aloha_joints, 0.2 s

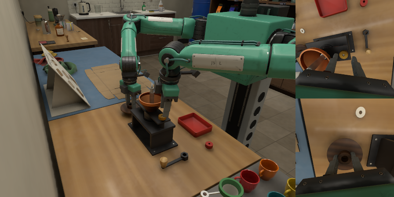R joints 96 38 -111 100 -88 72 54, 588 -184 48, -1 1 -100, -12 99 1, 36. L joints 102 32 -101 95 104 -78 -146, 608 104 177, -1 -14 -99, 45 88 -13, 40. Torso joints 626. Base. Camera 1009 592 568, -49 -73 -48, -83 55 1
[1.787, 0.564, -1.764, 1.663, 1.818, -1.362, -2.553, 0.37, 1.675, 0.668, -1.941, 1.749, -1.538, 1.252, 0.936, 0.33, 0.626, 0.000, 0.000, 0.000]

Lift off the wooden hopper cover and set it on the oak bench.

[1.786, 0.564, -1.764, 1.662, 1.818, -1.362, -2.553, 0.37, 1.646, 0.662, -1.949, 1.736, -1.561, 1.229, 0.936, 0.24, 0.626, 0.000, 0.000, 0.000]
